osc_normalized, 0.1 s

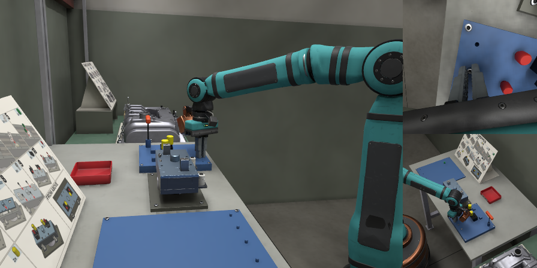R 523 -306 917, 0 0 -100, 74 67 0, 8. Camera 450 753 1241, 7 -97 -23, -100 -8 3

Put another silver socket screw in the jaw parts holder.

[0.002, 0.000, -0.001, 0.003, 0.001, -0.002, 0.59]
